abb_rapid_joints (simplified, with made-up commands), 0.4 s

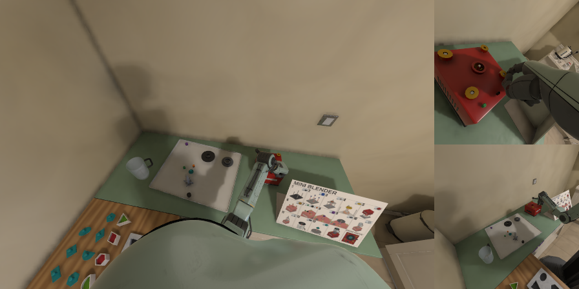R joints 59 19 86 -26 -80 46, 323 -561 142, 0 0 -100, -28 -96 0, 0, tips 42 93 114, 37 135 144, 7 48 77, -13 45 71. Torso joints 826. Base. Head -29 49. Camera 97 -40 952, 57 -31 -76, -48 -88 0
MoveAbsJ [59.3,19.1,86.3,-26.5,-79.6,45.8], v10, fine, tool0;
g_MoveTo 0.0;
Set_thumb [41.7,93.1,113.7];
Set_index [37.3,134.8,143.7];
Set_middle [6.9,48.4,77.4];
Set_ring [-13.1,45.1,70.9];
Set_torso [825.6];
Set_base [0.0,0.0,0.0];
Set_head [-28.6,49.3];

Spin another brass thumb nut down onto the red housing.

MoveAbsJ [55.7,20.6,83.8,-28.0,-80.3,49.5], v100, fine, tool0;
Set_thumb [41.7,93.1,113.6];
Set_index [36.6,132.1,144.8];
Set_middle [6.9,48.4,77.0];
Set_ring [-13.2,45.5,70.7];
